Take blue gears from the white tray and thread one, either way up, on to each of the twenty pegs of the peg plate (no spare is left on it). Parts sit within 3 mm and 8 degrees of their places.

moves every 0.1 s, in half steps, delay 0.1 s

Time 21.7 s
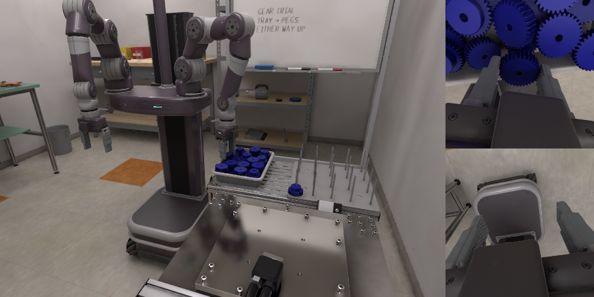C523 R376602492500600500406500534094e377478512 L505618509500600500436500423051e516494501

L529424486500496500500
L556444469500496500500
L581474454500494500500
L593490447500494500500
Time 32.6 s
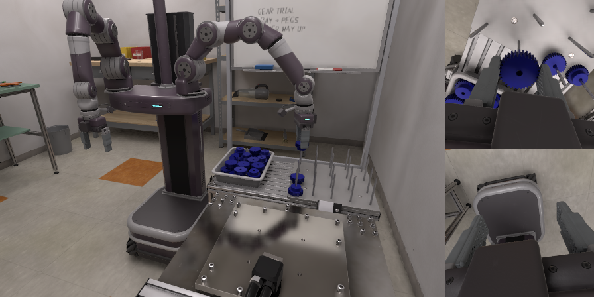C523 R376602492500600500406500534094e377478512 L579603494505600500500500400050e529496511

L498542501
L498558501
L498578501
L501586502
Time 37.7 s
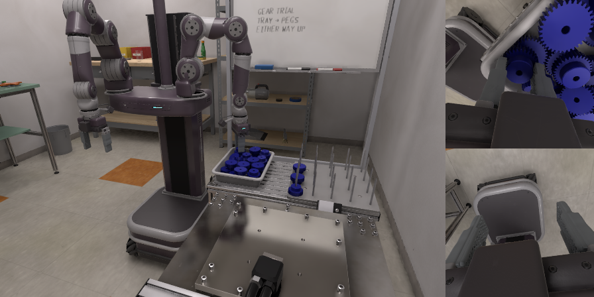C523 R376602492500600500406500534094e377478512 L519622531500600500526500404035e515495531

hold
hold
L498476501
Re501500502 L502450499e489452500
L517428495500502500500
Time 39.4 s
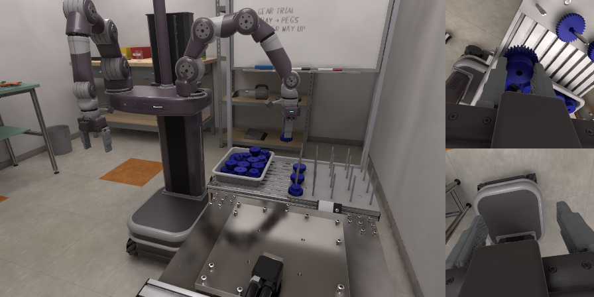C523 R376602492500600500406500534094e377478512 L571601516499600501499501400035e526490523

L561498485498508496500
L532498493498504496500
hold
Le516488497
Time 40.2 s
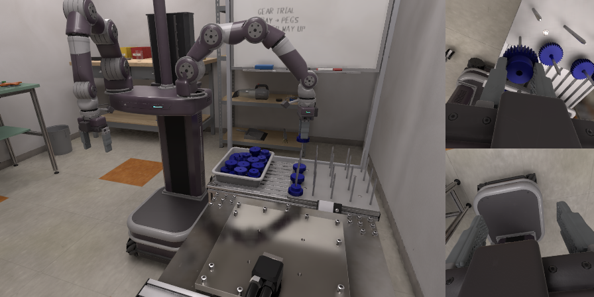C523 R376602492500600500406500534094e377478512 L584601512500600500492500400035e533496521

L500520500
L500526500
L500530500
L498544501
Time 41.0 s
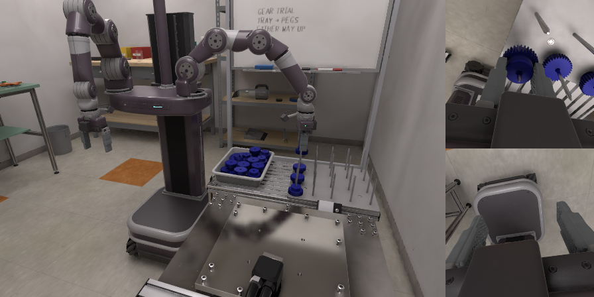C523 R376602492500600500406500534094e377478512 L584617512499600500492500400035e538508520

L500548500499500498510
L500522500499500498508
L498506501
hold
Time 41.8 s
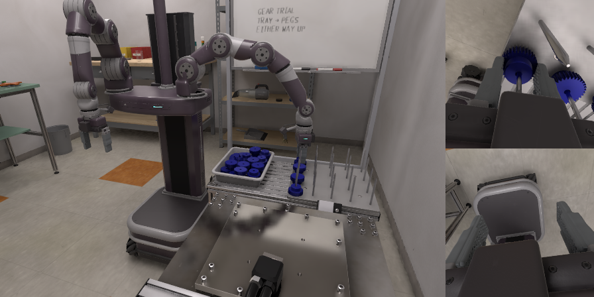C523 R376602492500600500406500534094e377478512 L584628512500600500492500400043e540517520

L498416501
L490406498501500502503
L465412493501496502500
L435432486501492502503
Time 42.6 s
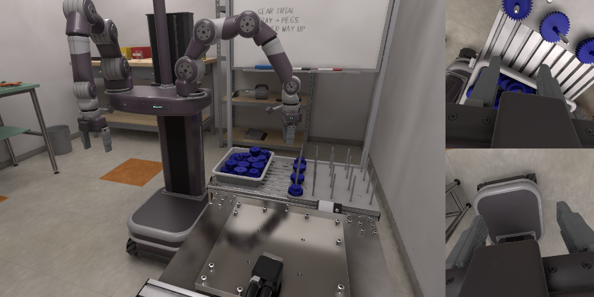C523 R376602492500600500406500534094e377478512 L565605508501600500500500400050e527491518

L394498476499488503500
L392498477501488502500
L392498477501486502500
L392498477499486503505
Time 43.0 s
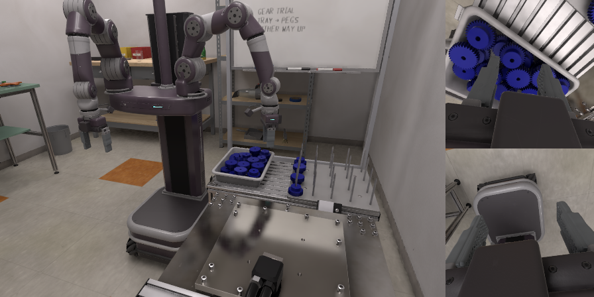C523 R376602492500600500406500534094e377478512 L544604503501600501510501400053e517485514

L392498477498486501500
L393498479498486501503
L395498478499488503500
L399500478499488503500
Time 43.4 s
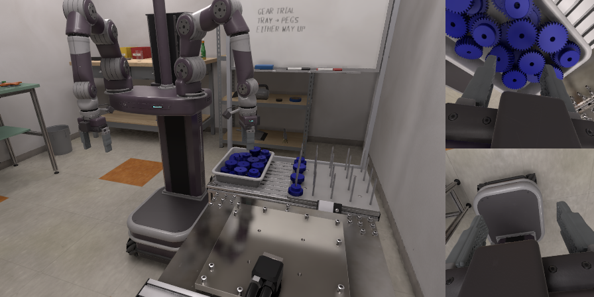C523 R376602492500600500406500534094e377478512 L523604498501600500520500402061e506480509

L416500482499490503500
L438498488499492503500
L467498495
L487500499
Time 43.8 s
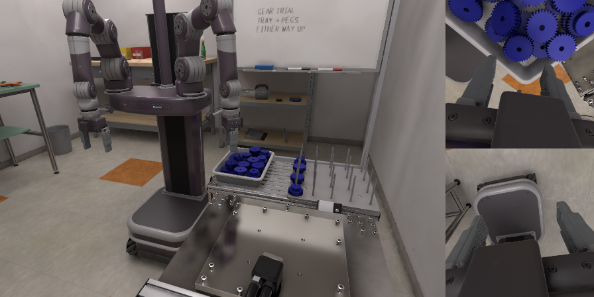C523 R376602492500600500406500534094e377478512 L508604494501600500526500404061e497478505

hold
hold
Re499500498 L500524500500496500500e505524496
L501552502500492500500
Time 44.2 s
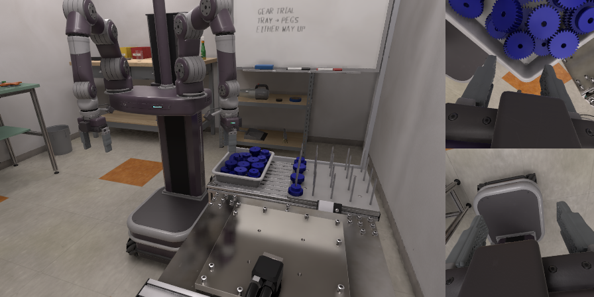C523 R376602492500600500406500534094e377478512 L507605494500600500527500404061e497478504

L501566502500492500500
L501566502
L501556502
L501540502
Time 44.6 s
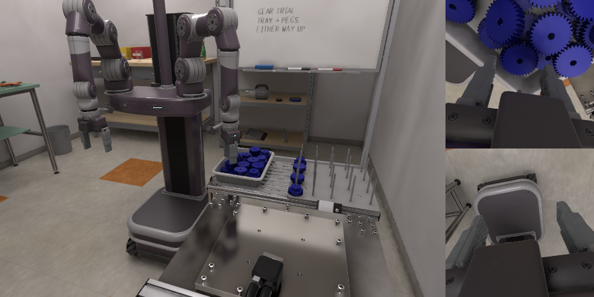C523 R376602492500600500406500534094e377478512 L507618494499600501531501405061e502490499

L499520503
Le467512536
hold
L498496501500498500481
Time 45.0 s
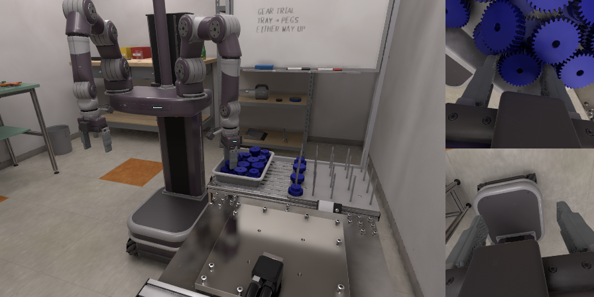C523 R376602492500600500406500534094e377478512 L508622494500600500531500405061e504495498

L498498501
L500500500500500500500
Le469506533
hold
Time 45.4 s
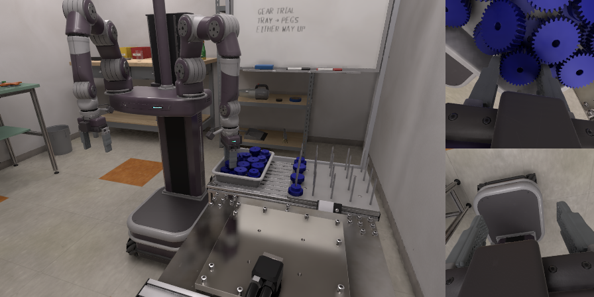C523 R376602492500600500406500534094e377478512 L507622494500600500531500405051e503495498

hold
Le474504526
Le474504526
Le474504526
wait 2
L499474503
Re501500502 L502450499e494452507
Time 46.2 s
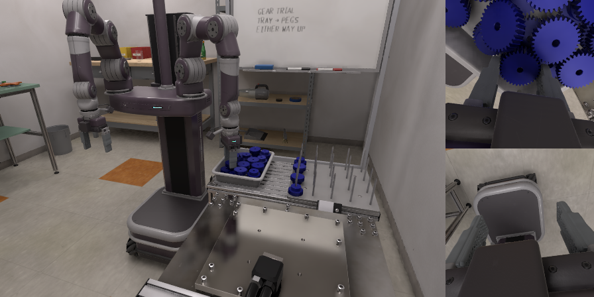C523 R376602492500600500406500534094e377478512 L507622494500600500531500405051e502495499

L518432490500502500500
L533430479500504500500
L553444466500504500500
L569466457500506500500
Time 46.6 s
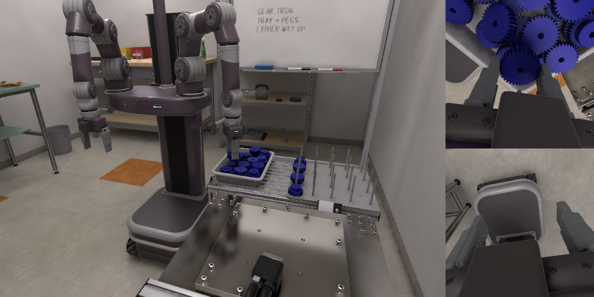C523 R376602492500600500406500534094e377478512 L511610492500600500530500405051e500485502

L581480450500508500500
L589482444499508498500
L592480441499508498500
L594478440498508496500
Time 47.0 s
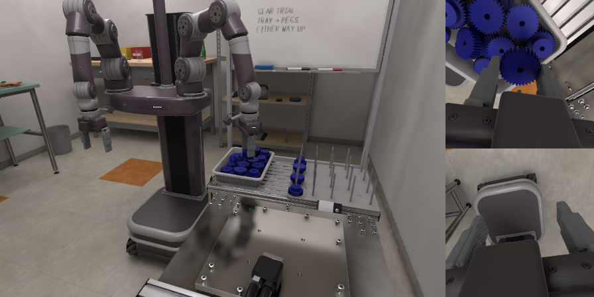C523 R376602492500600500406500534094e377478512 L527605482499600500525500403051e505484501

L596480439498510496500
L596480439499510498500
L596484439499510498500
L595490442497508497500
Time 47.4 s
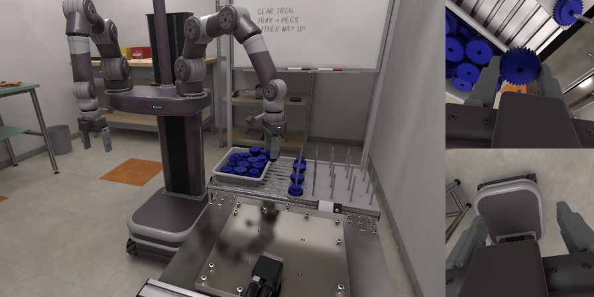C523 R376602492500600500406500534094e377478512 L547602469500600500519500402051e513490496

L595494442497508497500
L594496440498508496500
L586498446498508496500
L569500457498508496500
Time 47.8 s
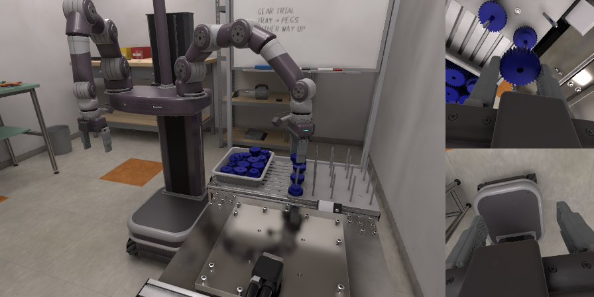C523 R376602492500600500406500534094e377478512 L567600457500600500513500401051e522501491

L545498472
L520498487
L506496498497500499500
hold
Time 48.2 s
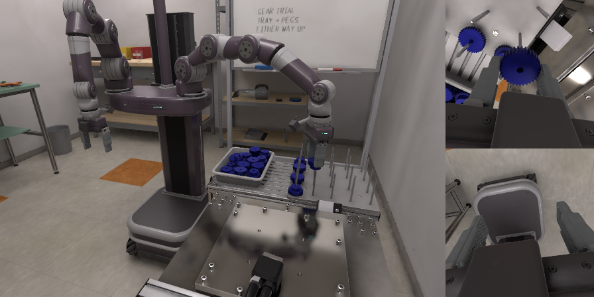C523 R376602492500600500406500534094e377478512 L577601450501600500509499400051e527511488

hold
L502508504
Re503500501 L504518505501500502500e511516495
L503526503e511522495
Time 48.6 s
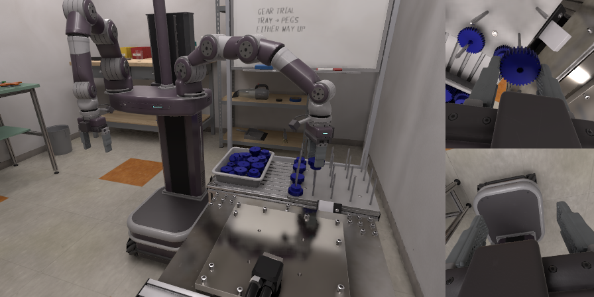C523 R376602492500600500406500534094e377478512 L578601450501600499509499400051e528511488

L501530502e507524495
L499544503e507534495
L500556500
L498576501
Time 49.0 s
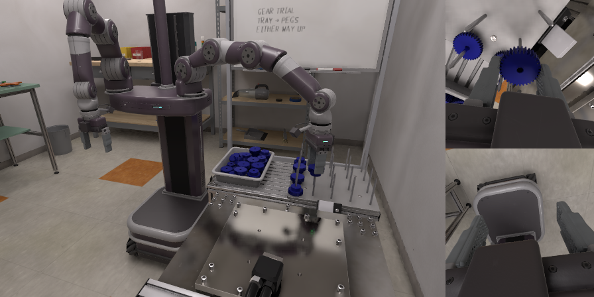C523 R376602492500600500406500534094e377479513 L578608450500600499509499400051e529517487

L498586501
L499572503
L499548503499500498510
L501522502499500498509
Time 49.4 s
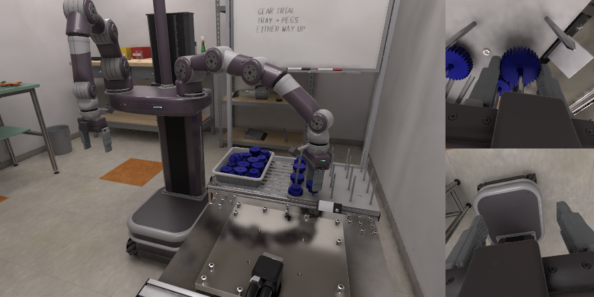C523 R376602492500600500406500534094e377479513 L578625450500600500509500400051e531530486

hold
L498498501
hold
hold
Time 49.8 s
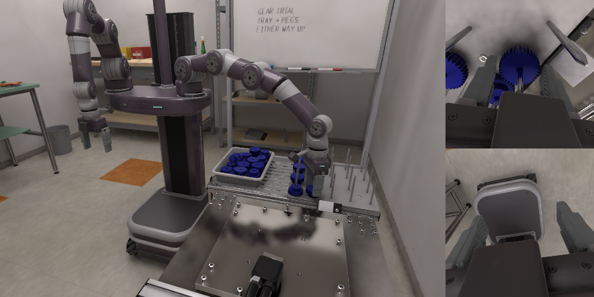C523 R376602492500600500406500534094e377479513 L578628450501600499509499400060e531533486

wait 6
L499496503
hold
hold
hold
L498472501
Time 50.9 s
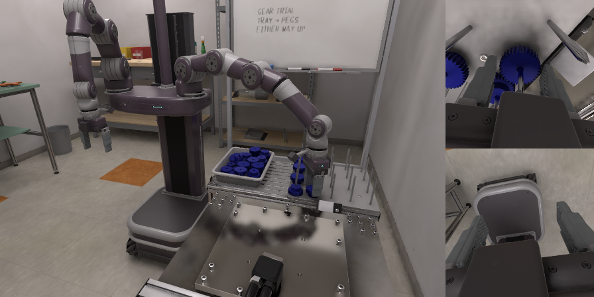C523 R376602492500600500406500534094e377479513 L578628451501600499509499400060e531533486

L498444501
L497414503
L492402512500500500497
L475412533501498502500
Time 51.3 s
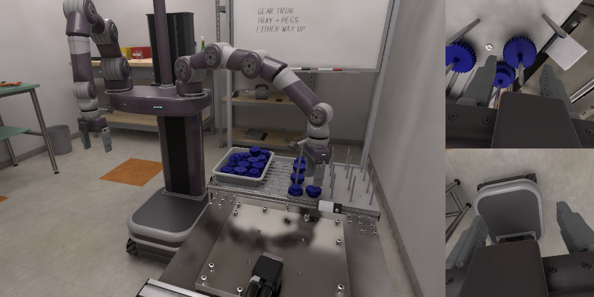C523 R376602492500600500406500534094e377479513 L578616451501600499509499400060e530523486

L455434557501496502500
L438464574501494502500
L432484584501492502497
L429496587501492502500
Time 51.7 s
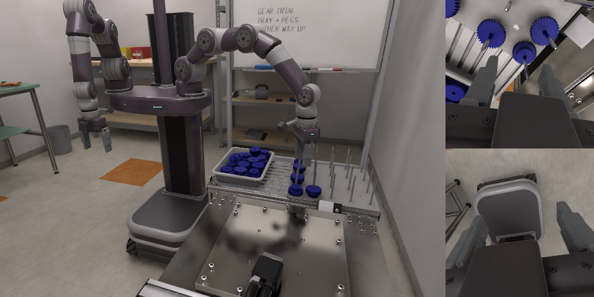C523 R376602492500600500406500534094e377479513 L568605462501600499512499401054e525503492

L429498587503494501500
L429498587503494503500
L429498587502494504496
L429498587501492502500
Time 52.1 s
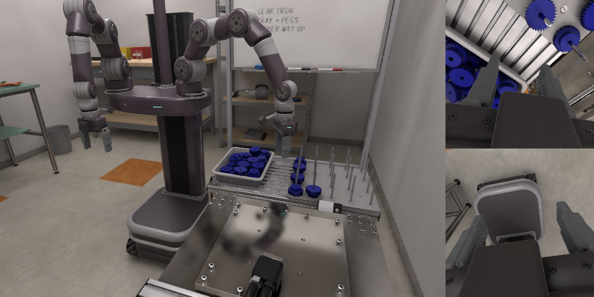C523 R376602492500600500406500534094e377479513 L554604480501600499517499401050e520491500

L429498587503492501500
L429498587503494501500
L429498587501494502497
L431498587501494502500
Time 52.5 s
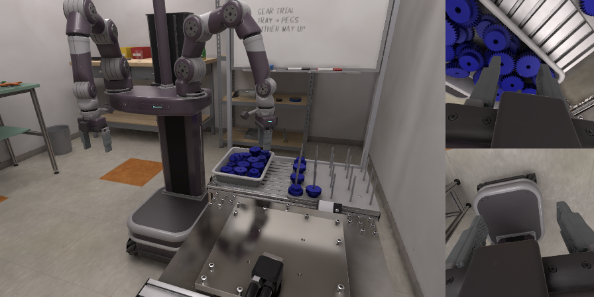C523 R376602492500600500406500534094e377479513 L539604497501600499522499402047e514484509

L433498583503494501500
L444498568503494501500
L458500549
L477500527501498502500
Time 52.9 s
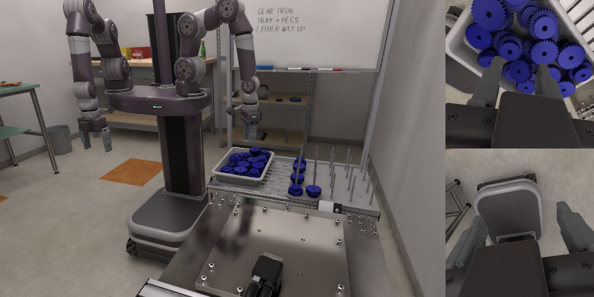C523 R376602492500600500406500534094e377479513 L527604512500600499526499403047e510479518

hold
L497498503
hold
L498502501500500500497
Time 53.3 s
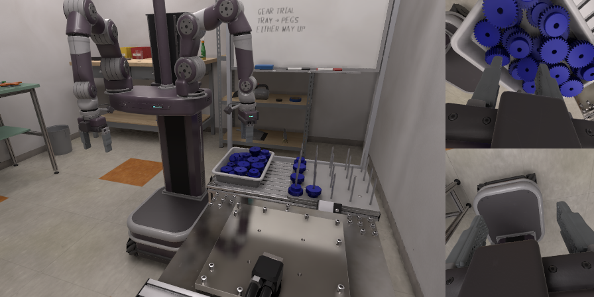C523 R376602492500600500406500534094e377479513 L525604514500600500526500403047e509479519

L498520501
L499540503
Re499500498 L499552503e521548493
L498554501
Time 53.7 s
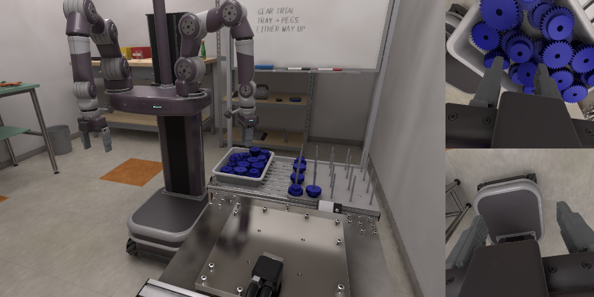C523 R376602492500600500406500534094e377479513 L525610514499600500526500403044e512482518

L498546501
L498536501
L498530501
L498526501
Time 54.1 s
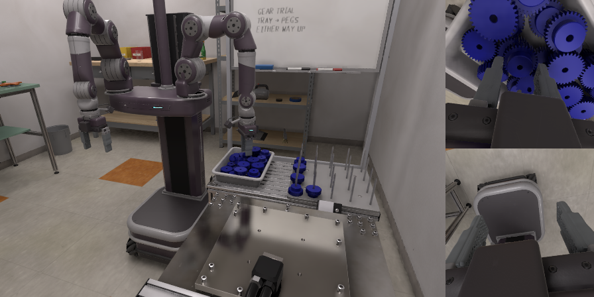C523 R376602492500600500406500534094e377478513 L525620514499600500526500403044e516494517

L498516501
hold
hold
L499498503500500500482
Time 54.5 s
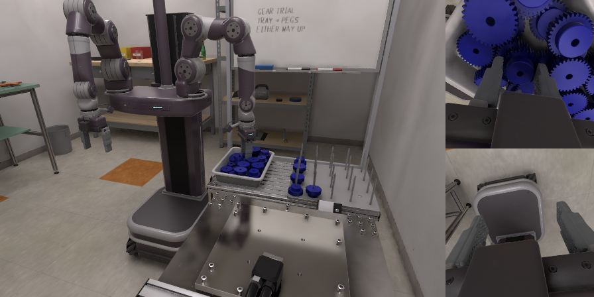C523 R376602492500600500406500534094e377478513 L525623514500600500526500403044e515496517

L499498503
hold
hold
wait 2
Re501500502 L500476500e508476494
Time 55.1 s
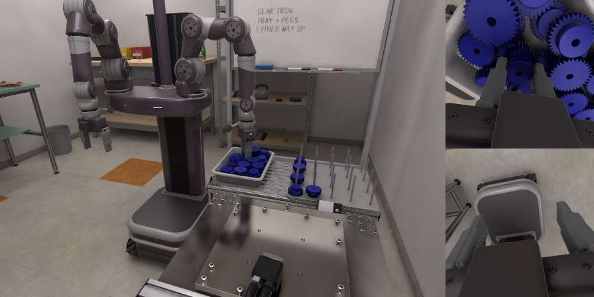C523 R376602492500600500406500534094e377478513 L525622514499600500526500403035e515496517

Re502500504 L501452497e510452493
L509434492
L522428484500502500500
L536442472500506500500
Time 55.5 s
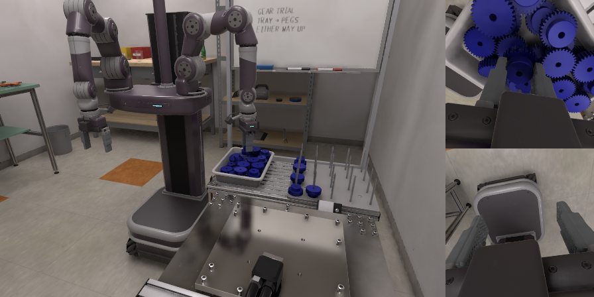C523 R376602492500600500406500534094e377479513 L527612513500600500526500403035e517488517

L550468459500508500500
L562482452500508500500
L572480445500508500500
L576478439500510500500
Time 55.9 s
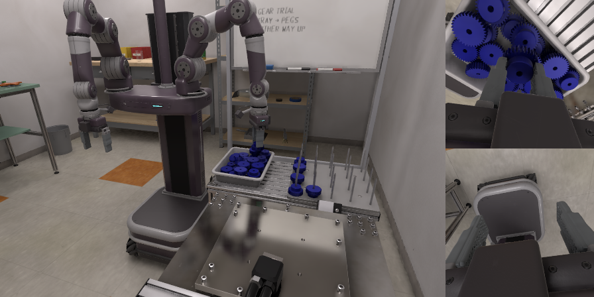C523 R376602492500600500406500534094e377479513 L538606505500600500521500402035e519481512

L581476435499510498500
L583478436499510498500
L583480436499510498500
L583486436497512499500
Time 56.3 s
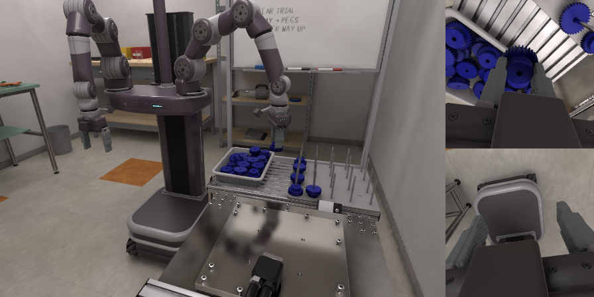C523 R376602492500600500406500534094e377479513 L555601491499600501514501401035e522483507

L583492436497512499500
L584496438499510498500
L584496438499510498500
L579498442499510498500
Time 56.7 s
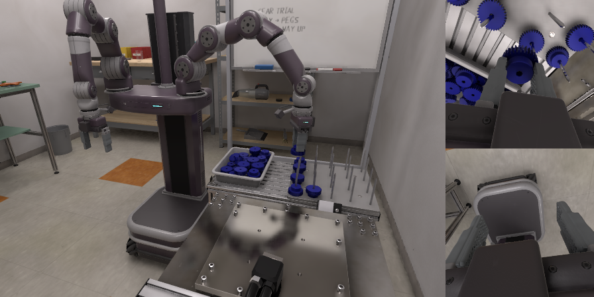C523 R376602492500600500406500534094e377479513 L573600478499600501506501400035e528492501

L563498453497508499500
L545498468497506499500
L523498483
hold
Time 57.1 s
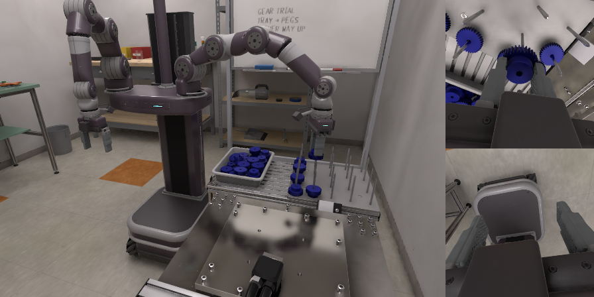C523 R376602492500600500406500534094e377479513 L585600469499600500501500400035e534504497

hold
L497500503
L499510503
L499520503499500498500
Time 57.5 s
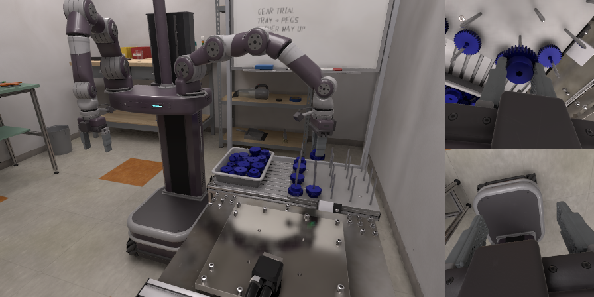C523 R376602492500600500406500534094e377479513 L585601468499600500501500400035e534506496

L498526501
L498528501
L498542501
L501558502
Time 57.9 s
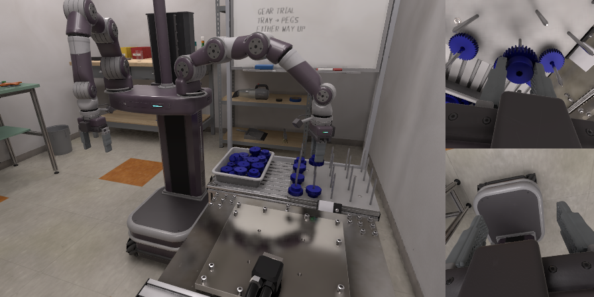C523 R376602492500600500406500534094e377479513 L585607468500600500501500400035e535509496

L501578502
L501586502
L498574501
L498550501499500498510
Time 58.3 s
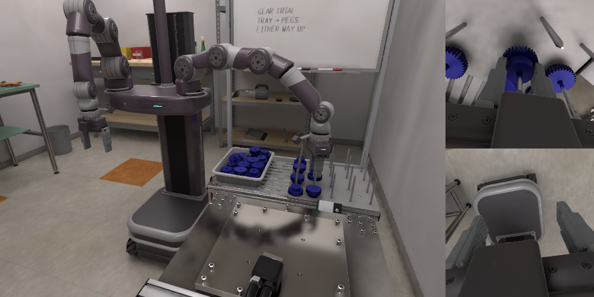C523 R376602492500600500406500534094e377479513 L585624469499600500500500400035e537521495

L499522503499500498507
L499506503
hold
hold
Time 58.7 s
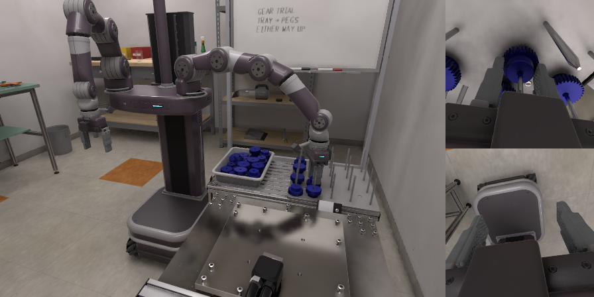C523 R376602492500600500406500534094e377479513 L585628469500600500500500400042e537527495

hold
L500470500
L498438501
L495408504
L488398514500500500503
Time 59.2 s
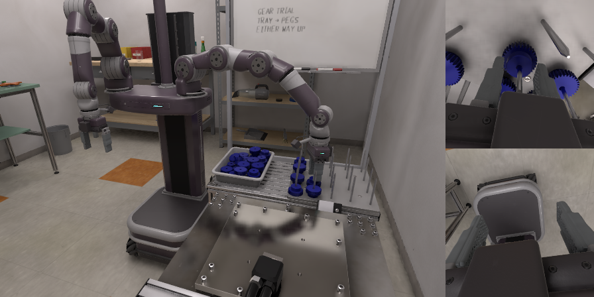C523 R376602492500600500406500534094e377479513 L585623468500600500501500400042e537522495

L470412537
L449440563501500502503
L433468581
L427486588503500501504
